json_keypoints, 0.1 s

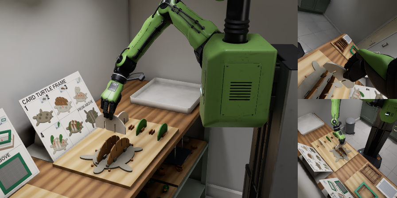R 446 -355 222, 20 -4 -98, 36 93 3, 1, tips 15 38 124, 24 55 126, 6 53 125, -10 43 56. Base. Camera 272 973 872, 1 -92 -40, -100 -1 0
{"arm": {"points": [422.5, -350.3, 339.8, 442.3, -364.5, 221.8, 449.7, -345.4, 222.6], "thumb": [15.2, 38.3, 124.3], "index": [23.9, 54.6, 125.6], "middle": [6.1, 53.1, 125.0], "ring": [-10.0, 42.8, 55.9]}, "base": [0.0, 0.0, 0.000]}

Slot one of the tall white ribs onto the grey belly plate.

{"arm": {"points": [425.0, -351.1, 316.7, 444.6, -363.9, 198.6, 451.7, -345.2, 199.4], "thumb": [15.9, 48.7, 120.1], "index": [22.3, 50.2, 124.0], "middle": [5.6, 46.4, 121.4], "ring": [-10.0, 42.0, 56.4]}}
